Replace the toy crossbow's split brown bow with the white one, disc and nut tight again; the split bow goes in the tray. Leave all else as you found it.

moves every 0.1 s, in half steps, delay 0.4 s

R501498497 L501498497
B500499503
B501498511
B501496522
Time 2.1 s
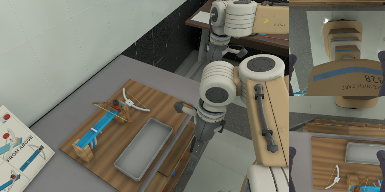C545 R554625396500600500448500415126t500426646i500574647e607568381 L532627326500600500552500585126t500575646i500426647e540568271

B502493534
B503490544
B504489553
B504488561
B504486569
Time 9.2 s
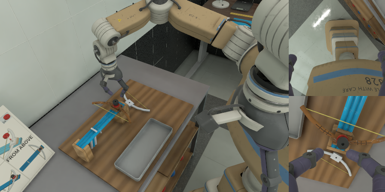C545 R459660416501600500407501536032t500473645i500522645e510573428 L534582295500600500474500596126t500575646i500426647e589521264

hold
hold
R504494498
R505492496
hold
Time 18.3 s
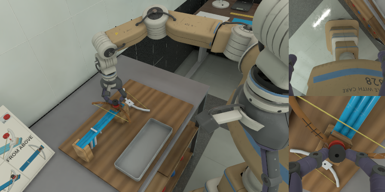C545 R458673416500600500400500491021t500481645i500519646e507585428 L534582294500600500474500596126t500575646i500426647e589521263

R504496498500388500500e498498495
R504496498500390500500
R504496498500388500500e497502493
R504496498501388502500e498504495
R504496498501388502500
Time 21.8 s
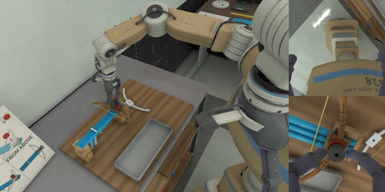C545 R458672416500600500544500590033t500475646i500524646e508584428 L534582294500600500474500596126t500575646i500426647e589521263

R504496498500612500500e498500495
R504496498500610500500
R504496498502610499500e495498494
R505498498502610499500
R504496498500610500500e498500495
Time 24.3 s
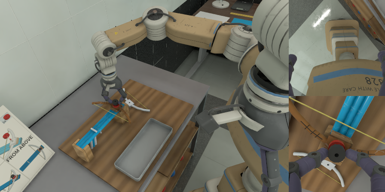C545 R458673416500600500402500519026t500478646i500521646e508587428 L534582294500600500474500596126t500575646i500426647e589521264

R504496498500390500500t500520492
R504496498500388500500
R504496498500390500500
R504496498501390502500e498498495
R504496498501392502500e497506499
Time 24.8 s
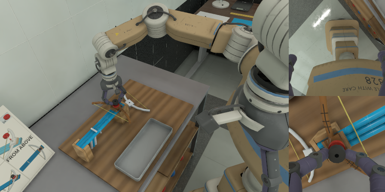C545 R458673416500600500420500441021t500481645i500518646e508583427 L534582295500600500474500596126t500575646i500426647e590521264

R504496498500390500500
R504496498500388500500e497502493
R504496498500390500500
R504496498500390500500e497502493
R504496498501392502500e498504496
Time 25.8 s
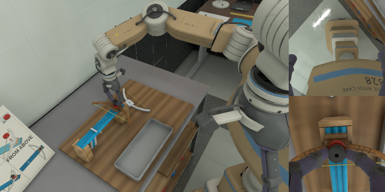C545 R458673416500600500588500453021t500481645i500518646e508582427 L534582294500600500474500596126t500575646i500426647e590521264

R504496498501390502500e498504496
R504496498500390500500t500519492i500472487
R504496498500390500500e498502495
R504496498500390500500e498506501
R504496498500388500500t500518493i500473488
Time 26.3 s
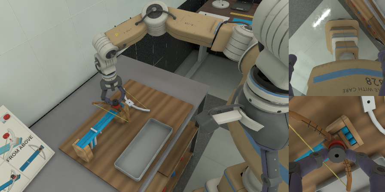C545 R458673416501600500586499551021t500481645i500518646e507582427 L534582295500600500474500596126t500575646i500426647e589521263

R504496498500388500500
R504496498498398501500t500514495i500479492
R504496498498434501500t500505499i500493498
R504494498500476500500t500499500i500501500
Rt500497500i500503500
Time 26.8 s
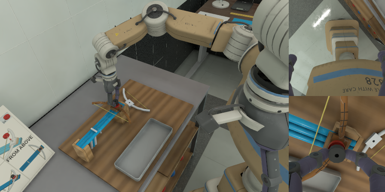C545 R458673416500600500503500600021t500481645i500518646e507581426 L534582295500600500474500596126t500575646i500426647e589521263

R504496498500500500500t500496500i500504500
hold
hold
R502494499501546502500i500502500
R502494499500590500500t500499500
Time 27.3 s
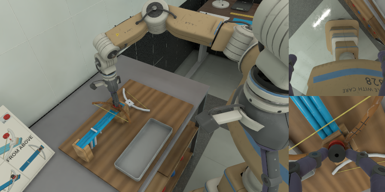C545 R458672416500600500464500593026t500478646i500521646e507580426 L534582294500600500474500596126t500575646i500426647e589521263

R504496500500608500500
R504496498500610500500t500499500
R504496498500610500500
R504496498500612500500
R505498498502610499500
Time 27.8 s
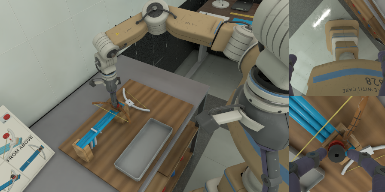C545 R458672416500600500506500600032t500475646i500524646e508582427 L534582294500600500474500596126t500575646i500426647e589521263

R504498498502610499500e495508494
R504496498500608500500
R504496498500610500500e498500495
R504496498500612500500
R503496497500610500500e497500493
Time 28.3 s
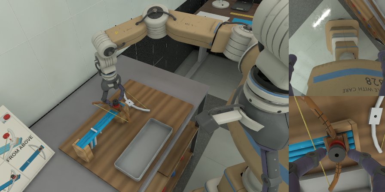C545 R458672416500600500588500547033t500475646i500525646e507585428 L534582295500600500474500596126t500575646i500426647e589521263

R504496498500610500500e498494495
R504496498500612500500
R504496498500612500500e498504495
R504496500500610500500
R504496498500612500500e499500492
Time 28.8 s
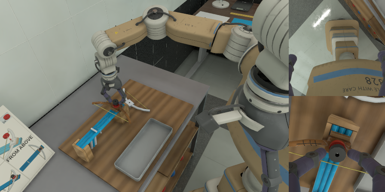C545 R458672416500600499587500451033t500475646i500525646e508585428 L534582295500600500474500596126t500575646i500426647e589521263

R505498498500610500500
R504496498500612500500e498500495
R504496498500612500500e498494495
R504496498500610500500
R504496498500610500500e497504493
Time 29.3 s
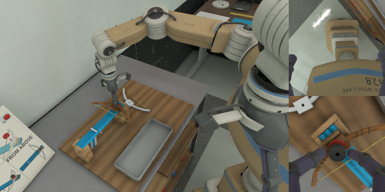C545 R458672416500600500504500400033t500475646i500525646e508586428 L534582295500600500474500596126t500575646i500426647e589521264

R504496500500614500500
R504496498500612500500e497502497
R505498498500612500500e498500495
R504496498500602500500t500505500i500496500
R504496498500564500500
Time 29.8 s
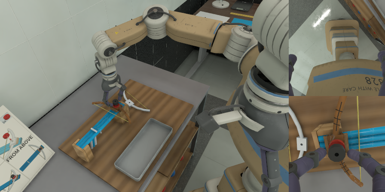C545 R458672416500600500417500444033t500475646i500525646e508585428 L534582295500600500474500596126t500575646i500426647e589521263

R504500498500524500500t500505500i500496500
hold
R504498498501492502500t500508497i500488496
R504498498500454500500t500516493i500477490e498488495
R504498498500414500500t500521491i500471486
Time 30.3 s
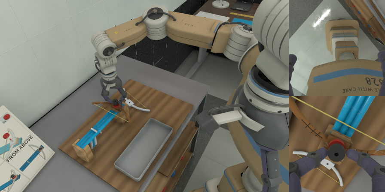C545 R458672416500600500402500521026t500479646i500522646e507586428 L534582294500600500474500596126t500575646i500426647e589521263

R504496498500394500500
R504496498500388500500i500471487
R504496498500388500500
R504496498500390500500
R504496498500388500500e498496495
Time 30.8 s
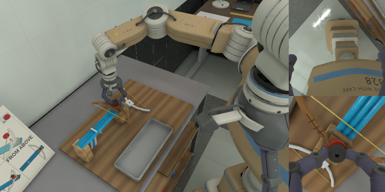C545 R458673416500600500402500480021t500481645i500519645e508584428 L534582294500600500474500596126t500575646i500426647e589521264

R504496498500388500500
R504496498500390500500e497508499
R504496498500388500500
R504496498500388500500
R504496498500386500500e497500493
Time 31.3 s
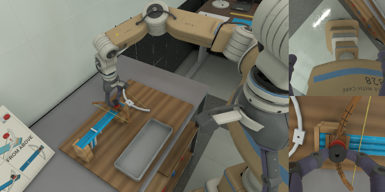C545 R458673416500600500466500406021t500482645i500519645e508581427 L534582294500600500474500596126t500575646i500426647e589521264

R504496498500388500500
R504496498500390500500e497506499
R504496498501388502500
R504496498500390500500e497504499
R504496498500390500500
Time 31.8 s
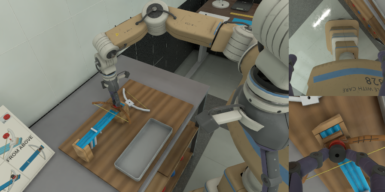C545 R458673416500600500562500422021t500482645i500519645e507581427 L534582294500600500474500596126t500575646i500426647e589521264

R504496498500388500500e497502493
R504496498500388500500
R504496498500388500500e498504495
R504496498500388500500e497508499
R504496500500388500500
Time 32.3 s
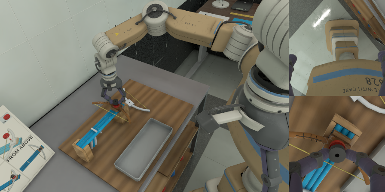C545 R458673416500600500599500512021t500482645i500519646e507581427 L534582294500600500474500596126t500575646i500426647e589521263

R504496498500390500500e498500495
R504496498500388500500
R504496498498388501500
R504496498498396501500t500515494i500478491
R504494498500436500500t500505499i500492498
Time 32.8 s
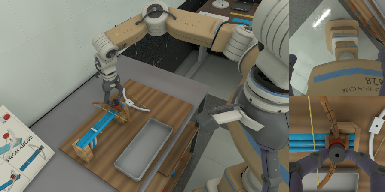C545 R458673416501600500542500591021t500482645i500519646e507581427 L534582295500600500474500596126t500575646i500426647e589521264

R504494498500476500500t500499500i500501500
Rt500497500i500503500
Rt500497500i500503500
hold
Rt500498500
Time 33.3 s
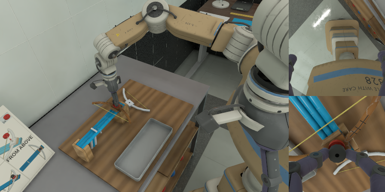C545 R458672416500600500464500593022t500481646i500519646e508579426 L534582294500600500474500596126t500575646i500426647e589521264

R502496499501508502500t500498500i500502500
R502496499501544502500t500498500
R504494498500584500500t500498500
R504494498500604500500
R504496498500606500500
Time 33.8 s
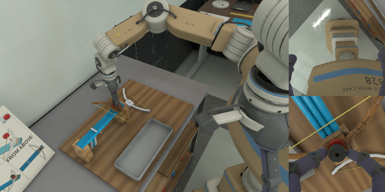C545 R458672416500600500465500594030t500476646i500523646e508579426 L534582294500600500474500596126t500575646i500426647e589521264

R504498498500608500500
R504498498502608499500
R504496498502608499500
R504496498500606500500
R504496500500606500500e497506499
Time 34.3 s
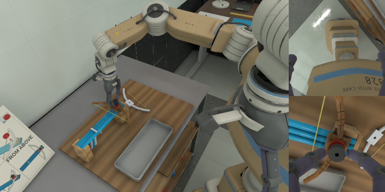C545 R458672416500600500551500586033t500475646i500524646e508583428 L534582294500600500474500596126t500575646i500426647e589521264

R504496498500608500500e497498497
R503496497500610500500
R505498498500608500500e499502492
R504498498500608500500
R504494498500610500500e498500495
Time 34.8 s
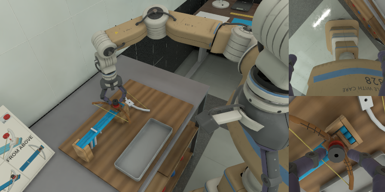C545 R458672416500600500600500505033t500475646i500524646e508585428 L534582295500600500474500596126t500575646i500426647e589521264

R504496500500610500500e498496496
R504496498500606500500
R504496498500608500500e498502495
R504496498500608500500
R504496498500606500500e498500495
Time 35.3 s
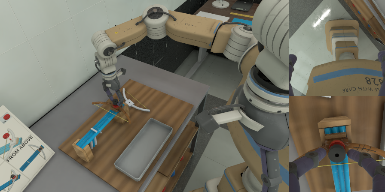C545 R458672416500600500559500419033t500475646i500524646e508585428 L534582295500600500474500596126t500575646i500426647e589521263

R504498500500610500500
R504496498500608500500e498498495
R504496498500610500500
R503496497500610500500e497498493
R504498500500598500500t500504500i500496500
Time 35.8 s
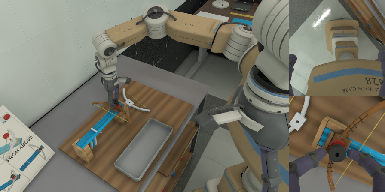C545 R458672416500600500465500406033t500475646i500524646e508585428 L534582294500600500474500596126t500575646i500426647e589521263

R504496498500564500500
R504498498500524500500t500504500
R504500498t500500501i500500501
R504498498500494500500t500506498i500491497
R504498498500456500500t500515495i500479492
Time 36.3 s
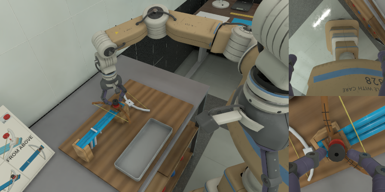C545 R458672416500600500406500466028t500477646i500522646e508585428 L534582294500600500474500596126t500575646i500426647e589521264

R504496498500416500500t500522490i500469485
R504496498500396500500t500521491i500471486e497482493
R504496498500394500500i500471486
R504494498500394500500
R504496498500392500500
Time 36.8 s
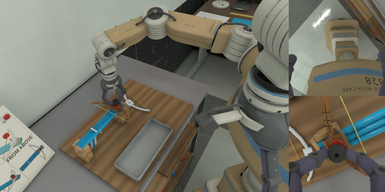C545 R458673416500600500419500441021t500481645i500519645e508585428 L534582295500600500474500596126t500575646i500426647e589521264

R504496498501392502500e498504496
R504496498500392500500
R504496500500394500500
R504494498500392500500e498498495
R505496498500392500500
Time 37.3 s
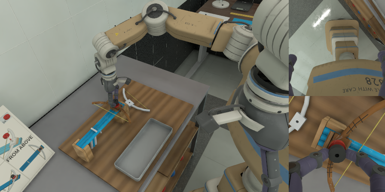C545 R458672416500600500504500400021t500481645i500519645e507582427 L534582294500600500474500596126t500575646i500426647e589521263

R504496498500394500500e497510499
R504496498501392502500
R504496498500392500500
R504496498500392500500e496498491
R504494498500394500500e497506499
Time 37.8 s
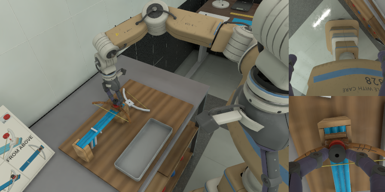C545 R458672416500600500585500447021t500481645i500519645e507582427 L534582294500600500474500596126t500575646i500426647e589521264

R504496498500394500500
R504496498500394500500e498500495
R504496498500394500500e498504495
R504496498500394500500e498508501
R504496498498394501500
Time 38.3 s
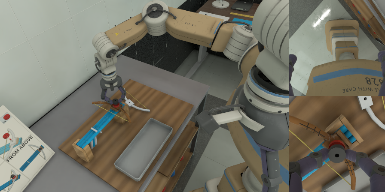C545 R458672416501600500591499541021t500481645i500519645e507581427 L534582295500600500474500596126t500575646i500426647e589521263

R504496498500394500500e498498495
R504496498500392500500
R504496498500402500500
R502496499500438500500
R504496498500476500500
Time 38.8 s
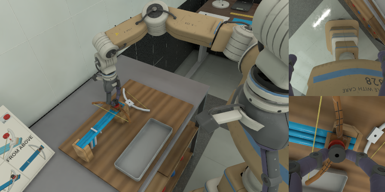C545 R458672416500600500517500599021t500481645i500519645e507581427 L534582295500600500474500596126t500575646i500426647e589521263

hold
hold
R504494498
R504490498
R504482498
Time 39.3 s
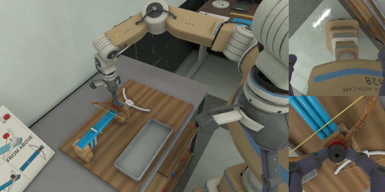C545 R458672416501600500470500595021t500481645i500519645e507580426 L534582294500600500474500596126t500575646i500426647e589521264

R504476500
R504482500
hold
hold
hold
R514484507500512500500
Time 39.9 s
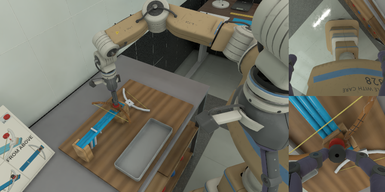C545 R458669416500600500471500596021t500481645i500519645e508578427 L534582294500600500474500596126t500575646i500426647e589521264

R528478518501530502500
R549504537501556502500
R567540553500580500500
R576560563499592498500
R579566565499598498500
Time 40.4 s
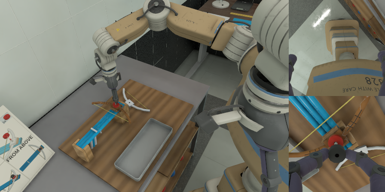C545 R460667418500600500481500598021t500481645i500519645e510577430 L534582294500600500474500596126t500575646i500426647e589521264

R579562564500598500500
R579562564500598500500
R579562564500598500500
R575562561500592500500
R558562546501570502500
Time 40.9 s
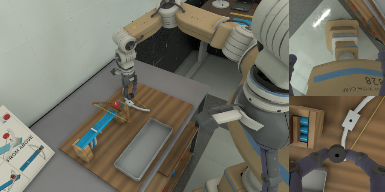C545 R479682435501600500559500581021t500481645i500519645e524587450 L534582295500600500474500596126t500575646i500426647e589521264

R540560530501546502500
R519544513500522500500
R508526503500508500500
R504512498
hold
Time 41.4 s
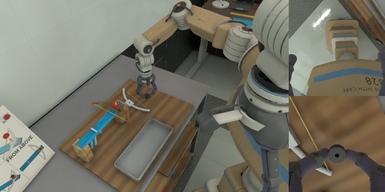C545 R495700448500600500597500523021t500481645i500519645e536595458 L535582295500600500474500596126t500575646i500426647e589521263

hold
hold
Rt500515494i500477491
Rt500505499i500492498
Rt500499500i500501500
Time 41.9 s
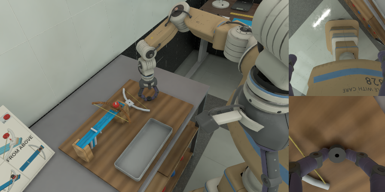C545 R496704449500600500598500519021t500481645i500519645e535596458 L534582294500600500474500596126t500575646i500426647e589521263

Rt500498500i500502500
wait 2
R502494499t500495500i500505500
R502476499t500494500i500507500
R498454495500502500500t500494500
R482434479500512500500t500496501
R462424464500524500500i500502501
R440428444502536499500
R419432427502548499500t500499500
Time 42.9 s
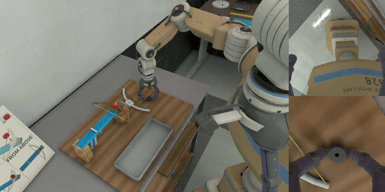C545 R496701449500600500598500519035t500474645i500526646e537595459 L534582295500600500474500596126t500575646i500426647e589521264

R411436419500554500500
R411436419500554500500
R414436420499552498500e419466411
R419438422500550500500e426460402
R436448441503540501500e445470415
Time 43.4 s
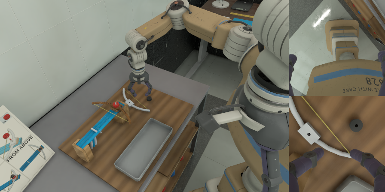C545 R481683436500600500599500489042t500471646i500529647e525590450 L534582294500600500474500596126t500575646i500426647e589521264

R455462457501530502500e462480429
R477480477500516500500e479492459 Le498504505
R494490492
R501494497
hold
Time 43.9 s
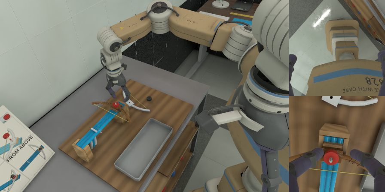C545 R460669418500600500586500448042t500470646i500529647e509582430 L534582294500600500474500596126t500575646i500426647e589521264

R504500498
R504514500
R506530499t500505500i500494500
R504536500
R504532498t500505500i500494500
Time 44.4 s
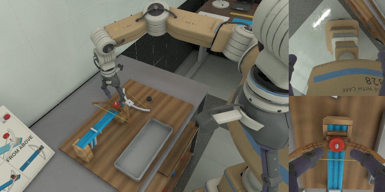C545 R458668416501600500583500445042t500470646i500529647e508582427 L534582295500600500474500596126t500575646i500426647e589521264

R504518498t500505500i500495500
R504504498t500504499i500495498
Rt500507498i500490497
hold
Rt500506498i500490497
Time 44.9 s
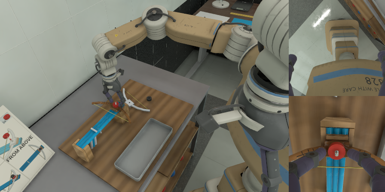C545 R458676416501600500583499445031t500476646i500523647e507586427 L534582295500600500474500596126t500575646i500426647e589521264

Rt500507498i500488497
Rt500507498i500487496
R504494500t500507498
R504490500t500508498
R504478498
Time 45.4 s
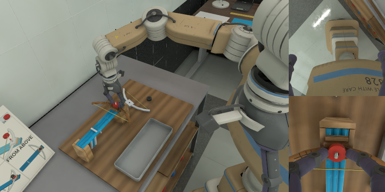C545 R458676416501600500583500445025t500479645i500520646e507586427 L534582294500600500474500596126t500575646i500426647e589521264

R504468498
R504464498
R504466498
R504476498
hold
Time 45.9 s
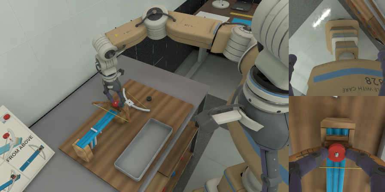C545 R458673417500600500583500445024t500479646i500520646e508585428 L534582295500600500474500596126t500575646i500426647e589521264

hold
hold
R519488498
R540482502e523484536
R570508506e538494560
R596542510e547516571
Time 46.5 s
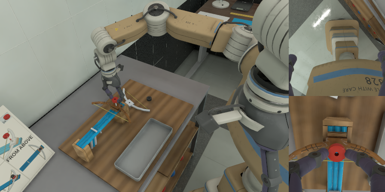C545 R458668417500600500583500445024t500479646i500520646e508582428 L534582294500600500474500596126t500575646i500426647e589521264

R605560510e552528573
R607562509e553538564
R609562508 Le496500502
R610562510
R610562510
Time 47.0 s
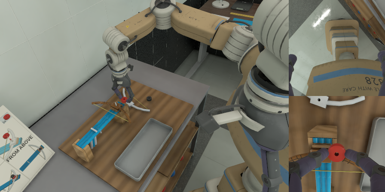C545 R474673418500600500583500445024t500479646i500520646e519584444 L535582295500600500474500596126t500575646i500426647e589521264

R605564510
R581562505
R554558504
R527546501e505524502
R512530501
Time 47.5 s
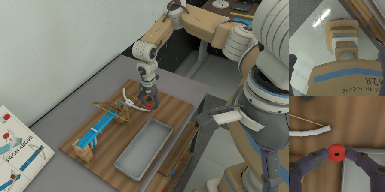C545 R502691421500600500583500445024t500479646i500520646e532593456 L534582294500600500474500596126t500575646i500426647e589521263

R504514500
hold
hold
hold
Rt500506498i500491497
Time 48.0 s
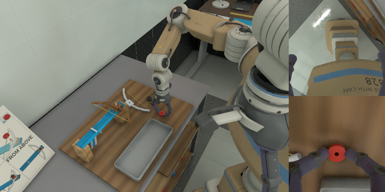C545 R512704422501600500583500445024t500479646i500520646e533598456 L534582294500600500474500596126t500575646i500426647e589521264

Rt500502499i500497499
Rt500499500i500501500
Rt500497500i500503500
Rt500497500
Ri500502500
R501494497t500494500i500505500
R501476497t500493500i500506500
